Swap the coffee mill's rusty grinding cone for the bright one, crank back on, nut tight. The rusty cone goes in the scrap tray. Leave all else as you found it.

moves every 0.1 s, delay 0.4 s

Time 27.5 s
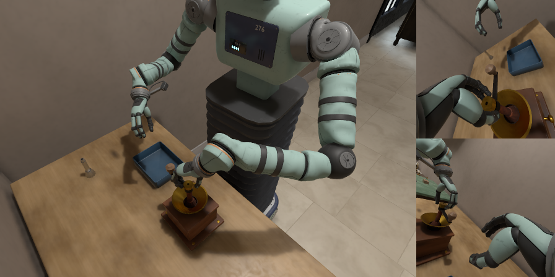C546 R447650406525585453470461413046t513510604i520569605m505569605e457645515 L485658359501600500595499470030t514482604i521439605m505440605e578625354

L500498501500555500500t500495500i500505500m500505500
L500498501499551500500t499501500m500505500
L501498502499531500500i500505500m500505500
L501498501499506500500t500495499i500502499m500502499
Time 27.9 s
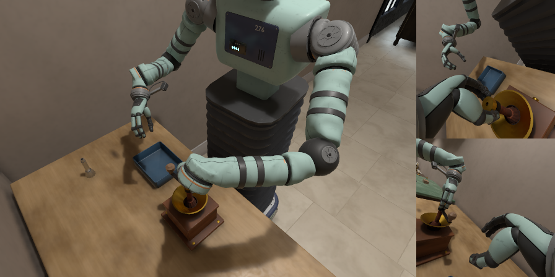C546 R447650406525585453470461413046t513510604i520569605m505569605e457645515 L485658358500600500542500409028t513481605i520441605m505441605e563617352

L502498500499478499500t501485496i499504498m500503498
L503498500500456499500t502477494i499507498m500506497e536519492
L503499500500447500500t502479494
L502499500500445500500t505478493i499509498m500507497
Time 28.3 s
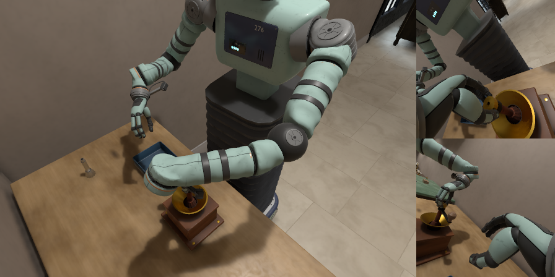C546 R447650406525585453470461413046t513510604i520569605m505569605e457645515 L485658359499600501475501403024t513481605i520444606m505445606e546609356

L502498501500445500500m499508497
L502498501500445501500t506481494i498510497e542518502
L502499501500445501500
L501499502500446500500e526514506
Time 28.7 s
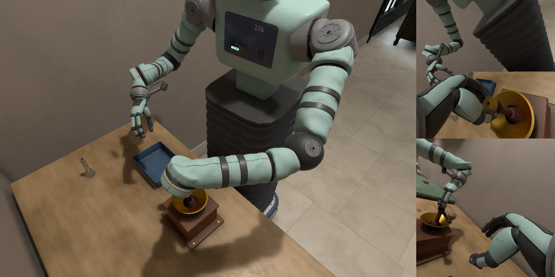C546 R447650405525585453470461413046t513510604i520569605m505569605e457645515 L485658358500600500528500404020t510477604i521444605m505445605e558616353

L501499502500446500500
L501499502500445501500e504519514
L501499502500445501500
L501498502500445501500
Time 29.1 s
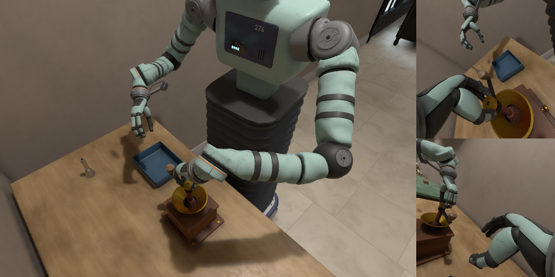C546 R447650406525585453470461413046t513510604i520569605m505569605e457645515 L485658358501600500590499456020t511477604i521444605m505445605e576623353

L501499502499445500500
L500499501499445500500e461530542
L500498501499445500500
L501498502499449500500
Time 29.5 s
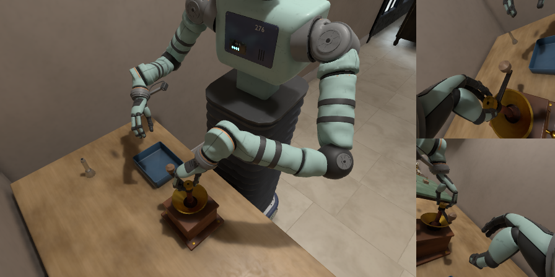C546 R447650406525585453470461413046t513510604i520569605m505569605e457645515 L485658358500600501593499536019t512476604i521444605m504445605e578630358

L501499502499468499500
L501499501499488499500
Lt504481494i497512496
hold
